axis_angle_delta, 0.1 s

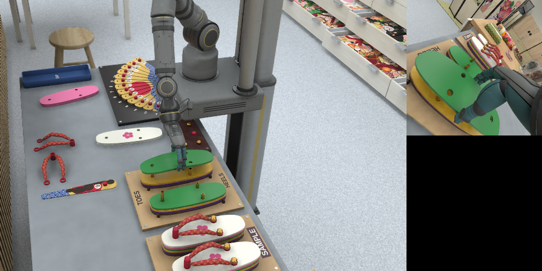R 252 391 76, 4 -1 -100, -2 100 -1, 76, tips 12 -4 105, 18 83 105, 3 84 105. Base. Camera 558 1450 984, -27 -75 -60, -95 31 5

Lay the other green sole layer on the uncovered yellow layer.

position: 0.0 0.0 -1.6; rotation: 0.57 0.08 0.82 0.1; gripper: 6.1; thumb: 0.0 0.3 0.1; index: 0.0 -0.2 0.1; middle: 0.0 0.0 0.0
base: 0.0 0.0 0.0
